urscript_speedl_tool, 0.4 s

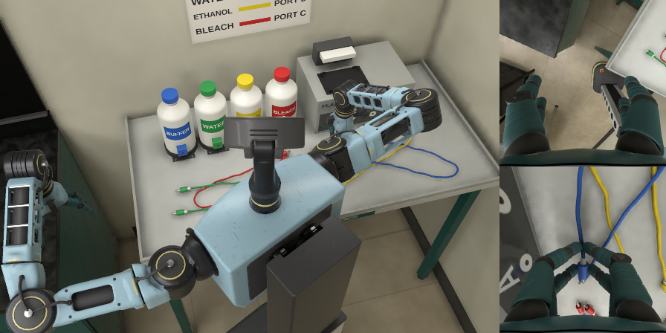R 267 1274 1089, 0 100 1, 20 1 -98, 0, tips 19 -8 132, 19 7 131, -19 14 130, -19 -13 130. L -505 1008 618, 0 100 0, 79 0 62, 112, tips 19 66 131, 19 -66 131, -19 -66 131, -19 66 131. Base. Camera 1325, -3 79 61, 100 4 0

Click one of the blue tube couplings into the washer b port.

speedl(in_tool([0.054, 0.018, -0.060, 0.01, -0.03, 1.15]), a=5) # right
rq_move(255) # right
set_thumb([0.000, 0.000, 0.000]) # right
set_index([0.000, 0.000, 0.000]) # right
set_middle([0.000, 0.000, 0.000]) # right
set_ring([0.000, 0.000, 0.000]) # right
speedl(in_tool([0.000, 0.000, 0.000, 0.00, 0.00, 0.00]), a=5) # left
rq_move(0) # left
set_thumb([0.000, 0.000, 0.000]) # left
set_index([0.000, 0.000, 0.000]) # left
set_middle([0.000, 0.000, 0.000]) # left
set_ring([0.000, 0.000, 0.000]) # left
set_base([0.000, 0.000, 0.000])
